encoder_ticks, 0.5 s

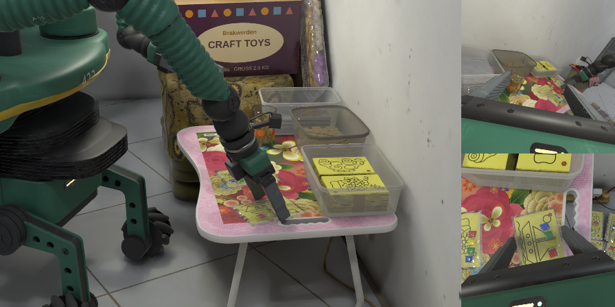R joints 0 68 28 89 117 -11 23, 586 38 276, 31 30 -90, 69 -72 0, 93. L joints 93 59 6 129 71 72 5, 319 383 430, 92 -36 -18, -33 -93 18, 110. Torso joints 159. Camera 940 -1331 984, -28 88 -39, 95 31 1
2054,2816,2362,3055,3383,1923,2305,93,3103,2716,2119,3515,2856,2865,2104,110,159

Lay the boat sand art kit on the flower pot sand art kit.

2043,2818,2351,3053,3381,1929,2313,89,3103,2715,2120,3516,2857,2865,2104,110,159
